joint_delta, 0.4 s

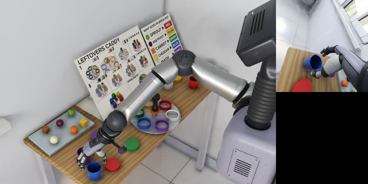R joints 114 -2 50 84 -85 -24 43, 516 169 66, 0 0 -100, 69 73 0, 63, tips 13 2 104, 20 78 105, 6 78 105, -8 34 55. Torso joints 745. Base. Camera -5 694 950, 42 -67 -61, -85 -53 0

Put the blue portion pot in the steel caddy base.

R482481471488470529535495t500502500i500497500m500497500r500500500 B500500500
